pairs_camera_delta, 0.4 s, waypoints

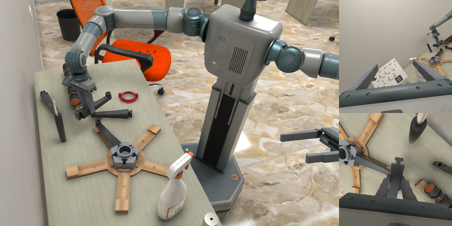R -379 -18 1382, 5 79 62, -81 -33 48, 35. L 372 100 859, -99 9 -12, -15 -33 93, 128. Base. Camera 1092, 9 -72 -68

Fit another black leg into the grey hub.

R: position x=+139 y=+67 z=-49 rotation rx=-3.0 ry=+21.2 rz=+20.2 grip=-10 | L: position x=+0 y=+0 z=+0 rotation rx=-0.1 ry=+0.0 rz=+0.0 | base forward=+0 left=+0 turn_left=+0.0
